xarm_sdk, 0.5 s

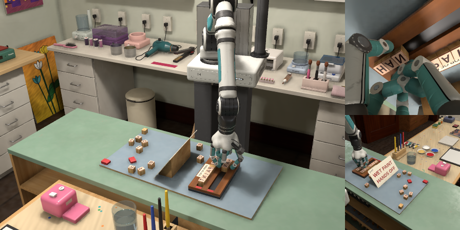R 554 181 48, -1 -5 -100, -9 -99 5, 29, tips 0 -36 146, -14 4 118, 9 13 148, -9 12 146, 20 7 91. Base. Camera 1795 496 927, -82 -34 -46, -37 93 -4
arm.set_servo_cartesian([554.2, 180.5, 48.1, 177.3, 0.5, -5.2])
arm.set_gripper_position(154)
arm.move_thumb(0.0, -35.7, 145.7)
arm.move_index(-13.8, 4.2, 118.5)
arm.move_middle(9.2, 12.8, 147.5)
arm.move_ring(-9.0, 12.5, 146.3)
arm.move_little(19.9, 7.0, 91.5)
base.move(0.0, 0.0, 0.0)

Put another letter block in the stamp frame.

arm.set_servo_cartesian([546.9, 152.9, 90.6, 177.9, 4.7, 24.8])
arm.set_gripper_position(156)
arm.move_thumb(0.0, -36.7, 145.7)
arm.move_index(-16.7, 5.3, 114.8)
arm.move_middle(9.2, 13.0, 147.5)
arm.move_ring(-9.1, 12.6, 146.3)
arm.move_little(19.6, 6.6, 93.0)
base.move(0.0, 0.2, 0.0)
